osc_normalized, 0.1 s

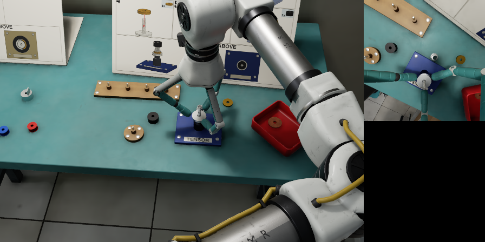R 524 -391 905, 0 0 -100, -12 -99 0, 34, tips 0 -23 167, 20 11 168, -20 12 167. Base. Camera -38 -342 1622, 62 -1 -78, -4 -100 -1

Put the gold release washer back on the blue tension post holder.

[-0.001, -0.002, 0.020, 0.000, 0.000, 0.000, 0.62, 0.000, 0.000, 0.000, 0.000, 0.000, 0.000, 0.000, 0.000, 0.000, 0.000, 0.000, 0.000]
